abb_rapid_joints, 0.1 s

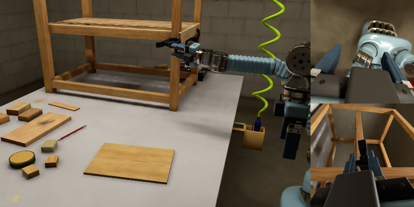R joints -14 21 1 69 -113 34 -15, 732 -283 364, 94 -34 10, 1 29 96, 27. L joints -11 -13 13 85 -17 115 18, 280 248 251, 0 0 -100, 0 -100 0, 94. Torso joints 246. Camera 392 988 623, 30 -88 -37, -95 -32 1
T_ROB_R: MoveAbsJ [-13.8,21.3,0.9,69.4,-113.4,33.9,-15.3], vmax, fine, tool0;
T_ROB_R: g_MoveTo 27.3;
T_ROB_L: MoveAbsJ [-11.3,-13.0,13.2,84.6,-17.0,115.4,17.7], vmax, fine, tool0;
T_ROB_L: g_MoveTo 94.0;
Set_torso [246.2];

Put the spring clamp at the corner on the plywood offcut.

T_ROB_R: MoveAbsJ [-16.1,17.7,1.9,77.1,-114.3,37.1,-12.4], vmax, fine, tool0;
T_ROB_R: g_MoveTo 0.0;
T_ROB_L: MoveAbsJ [-11.3,-13.1,13.2,84.7,-17.0,115.4,17.6], vmax, fine, tool0;
